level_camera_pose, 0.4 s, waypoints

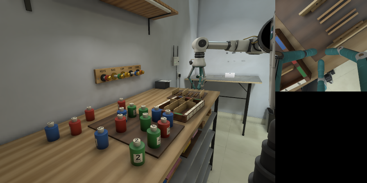R 404 212 921, -1 100 1, 98 1 -20, 21, tips 0 -17 199, 14 8 199, -14 8 199. Base. Camera 303, -1 23 97, 100 5 0
R601553480499600501598501480021t500500500i500500500m500500500 B500500500

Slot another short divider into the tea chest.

R617555495500600501582501443021
